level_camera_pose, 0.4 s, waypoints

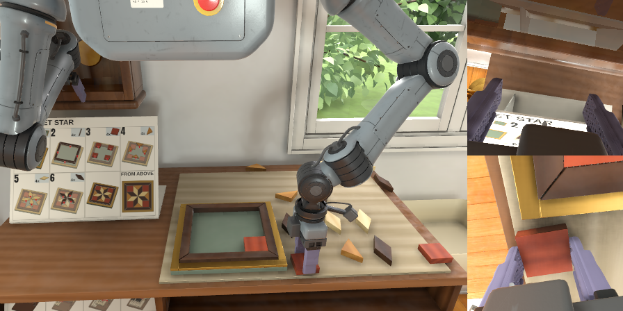R 168 565 633, 0 100 0, -13 0 99, 54. L -496 272 990, -2 83 56, 100 0 5, 94. Base. Camera 595, 0 42 91, 100 0 0
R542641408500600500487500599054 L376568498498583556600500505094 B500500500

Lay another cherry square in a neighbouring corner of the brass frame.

R541633408500600500486500599046 L376568497497583555600500505094
